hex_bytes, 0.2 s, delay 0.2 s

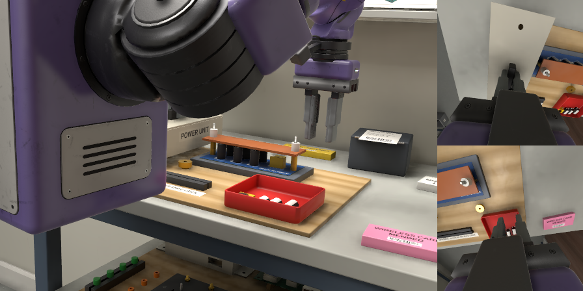R 179 164 824, 0 100 0, 86 0 -51, 25. L -80 181 1067, -1 100 0, 86 1 -51, 13. Base. Camera 288, 1 23 97, 100 -5 0

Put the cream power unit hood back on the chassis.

800800800800800800BB38138C073C8008009C5FF1800800800
